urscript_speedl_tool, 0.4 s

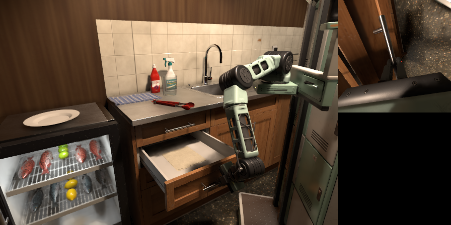R 213 583 707, -29 76 58, 37 65 -67, 12. Camera 617, -1 32 95, 100 3 0

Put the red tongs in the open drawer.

speedl(in_tool([-0.002, 0.002, -0.009, 0.00, 0.00, 0.00]), a=5)
rq_move(186)
